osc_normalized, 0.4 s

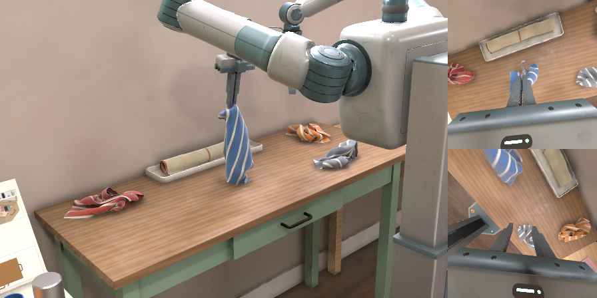R 554 -160 1167, -1 0 -100, 71 -71 0, 51. L 635 54 1149, 21 0 -98, -18 -98 -3, 4. Base. Camera -717 1181 1622, 73 -59 -34, -64 -77 -4

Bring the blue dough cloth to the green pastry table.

[0.000, 0.000, 0.000, 0.000, 0.000, 0.000, 0.20, -0.277, -0.058, -0.333, 0.006, 0.024, 0.004, 0.97, 0.000, 0.000, 0.000]
